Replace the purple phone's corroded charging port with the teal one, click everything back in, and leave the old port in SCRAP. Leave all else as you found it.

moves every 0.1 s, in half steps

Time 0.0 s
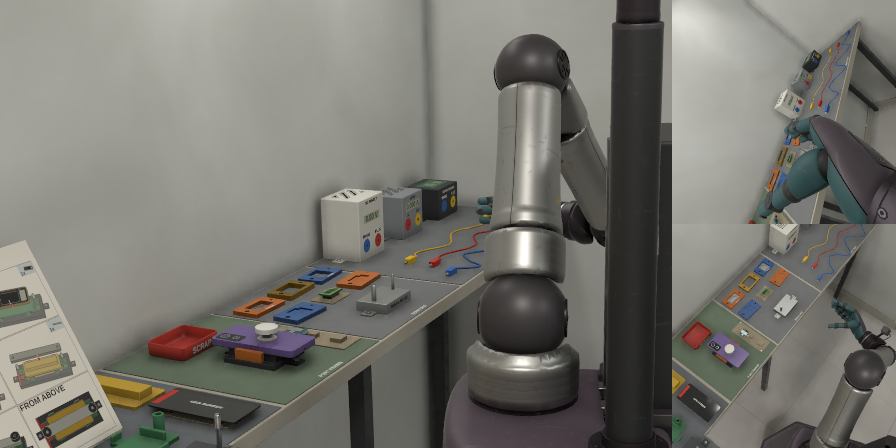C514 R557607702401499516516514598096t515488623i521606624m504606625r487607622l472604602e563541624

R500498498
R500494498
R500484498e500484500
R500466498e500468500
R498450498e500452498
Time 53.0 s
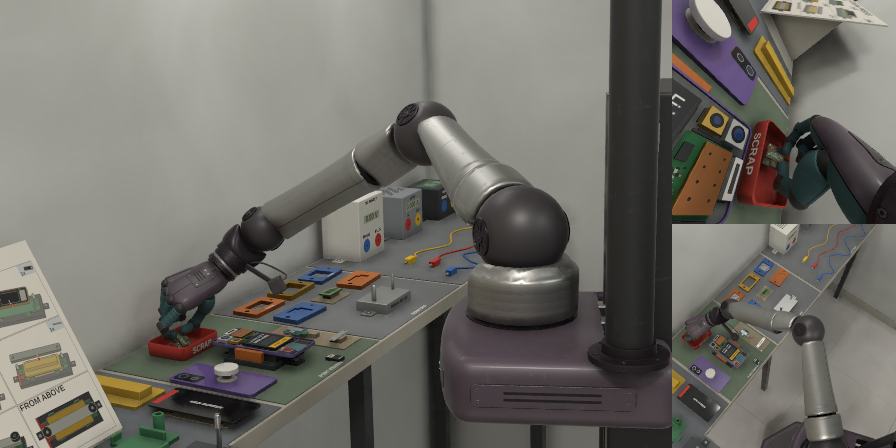C514 R423654687457586526431487428002t517535606i520558608m507545563r490543556l478542551e530568659

Rt502509496i500493496
hold
hold
hold
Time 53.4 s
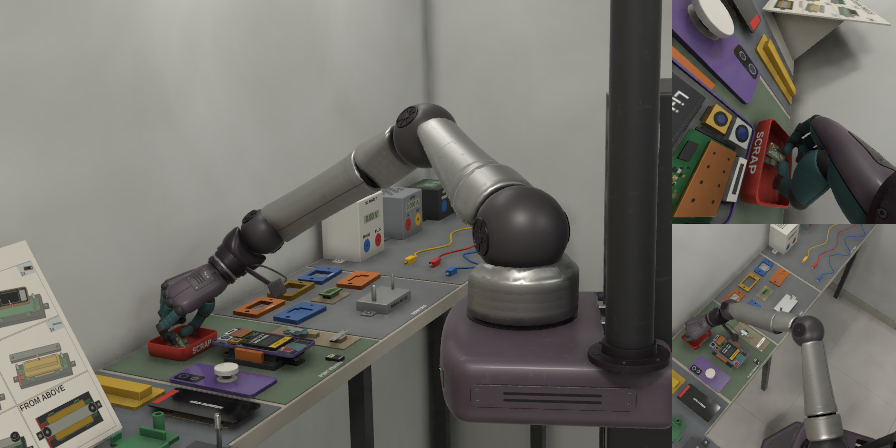C514 R423655687457586526431487428002t517535606i518558608m507545563r490543556l478542551e530568659

Rt501507496i501494497
Rt501505498i501496498
Rt501504498
Rt500502499i500498499
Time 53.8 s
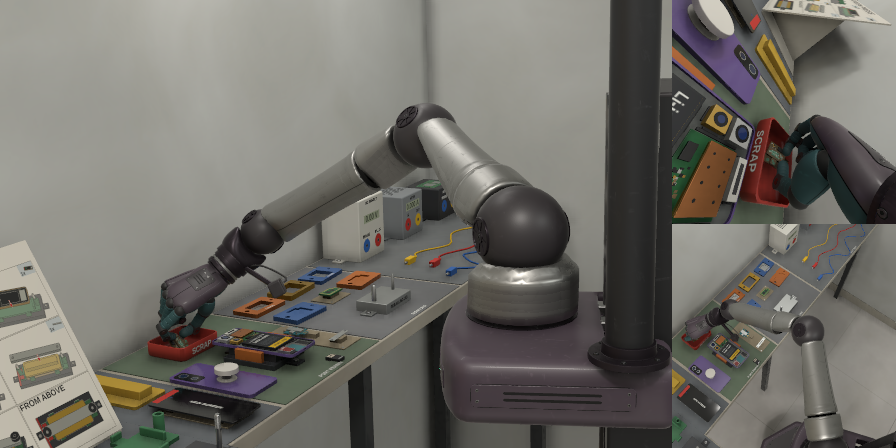C514 R423655687457586526431487428002t518535606i518558608m507545563r490543556l478542551e530568659

Rt500499500i500501500
Rt500497500i500503500
Rt500495501i500505500
Rt500497500i499505500m500499503r500498502l501499502
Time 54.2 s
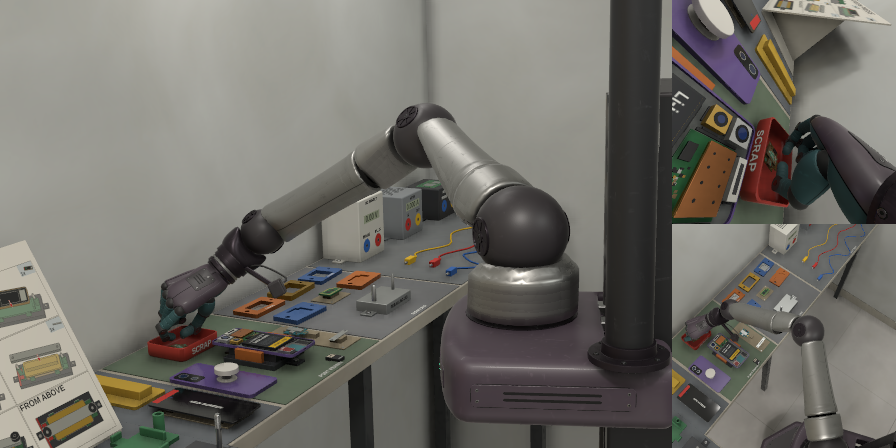C514 R423655687457586526431487428006t518532606i518561608m507545563r490543556l478542551e530568659

Ri499503500m500499507r500497504l500499503
Rm500498507r500498507l501498506
R502496498m500500506l500499504
R502478498m500500505r500500503
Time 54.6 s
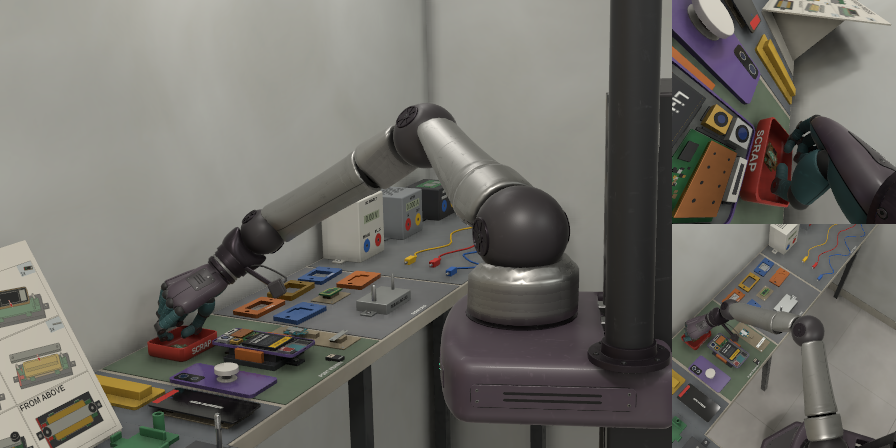C514 R423655686457586526431487428007t518531606i518564608m507543570r490541562l478540556e530568659

R502454498r500500502l500500502
R510434499496512498500r500500502
R520424502488528499500
R532440503480546500500r500500502l501500501
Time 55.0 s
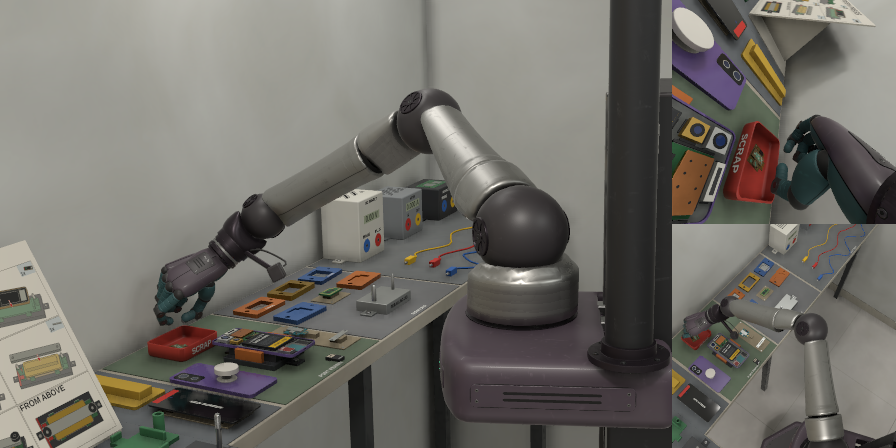C514 R424646687459587526427486433008t518531606i518564608m507543574r490541564l478540558e532561658

R543462506474562501500l501500501
R549480505470570501500
R553490506468576499500l500499501
R553492506468576499500
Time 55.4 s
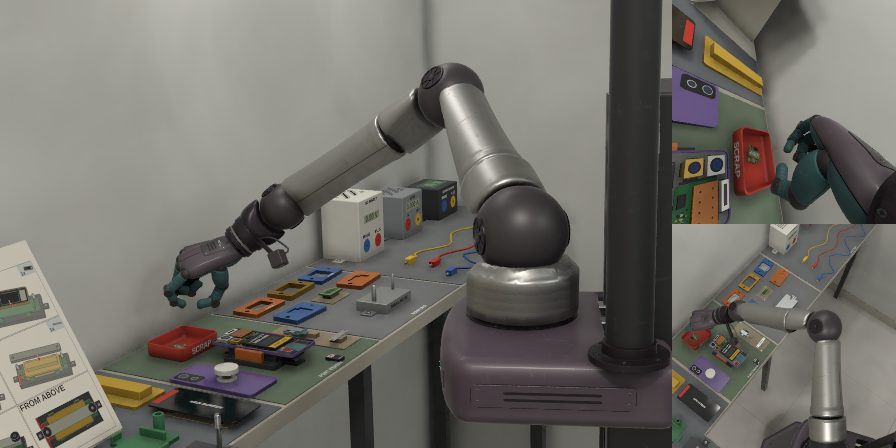C514 R432642688468591526409477466008t518531606i518564608m507543574r490541566l479540559e540552656

R555494506468578499500
R553494506468578499500
R555494506470578499500
R555496508472578501500l501500500
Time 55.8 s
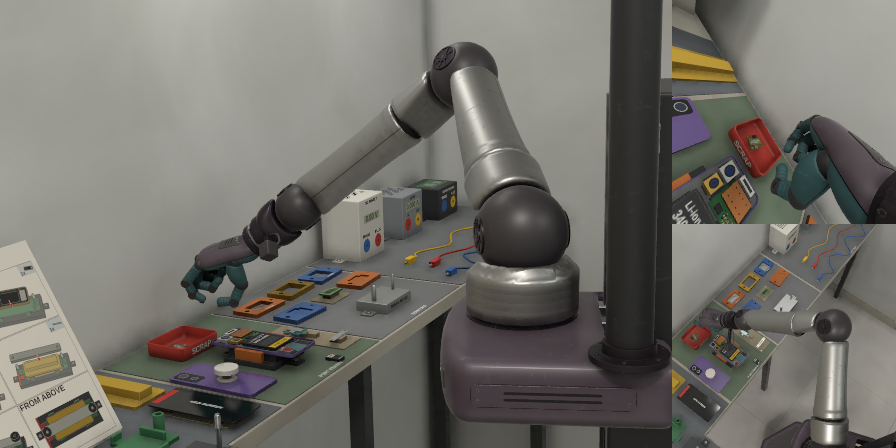C514 R439641689477595521403476507008t518531606i518564608m507543574r490540566l478539559e544544653

R555496508474578501500e503458476
R555498506476578501500e499462476
R555496506478580500500e491464475
R555498504482580500500e488468477
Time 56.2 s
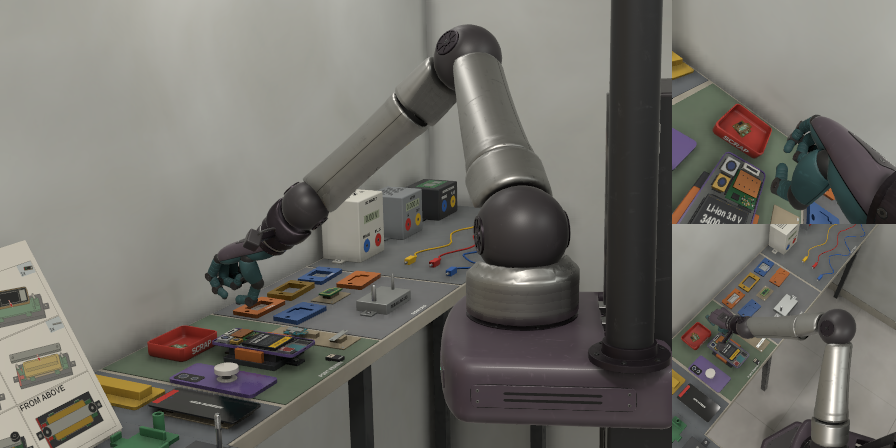C514 R449641691485598514420480556008t518531606i518564608m507543574r490541566l479539559e545538649

R555498504484582500500e482472478
R555500504488582497500e476478480
R555500506490584497500e470484483
R555502504492582497500e467490487
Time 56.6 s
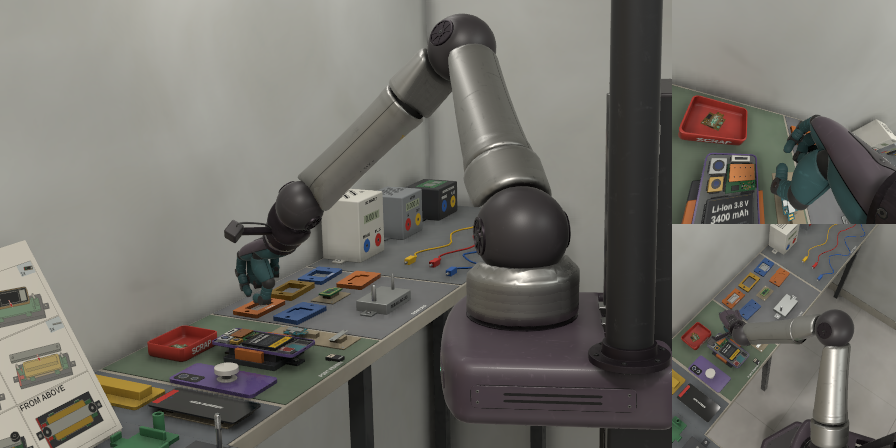C514 R458641692491599511454486588008t518531606i518564608m507543574r490541566l479539559e541534646

R555500506492582497500e465496492
R553502506494582497500e463502496
R553502506493584495500e464508498
R553502506493584495500e464514502
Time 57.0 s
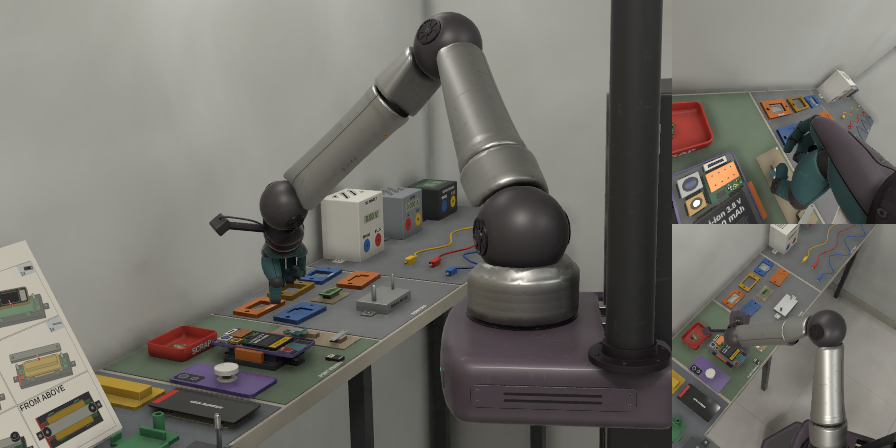C514 R466642693496599509493490599008t518531606i518564608m507543574r490541566l479539559e536534645

R553504506493582495500e468520505
R547520505494572497500
R539544504494560499500
R526560501496540498500
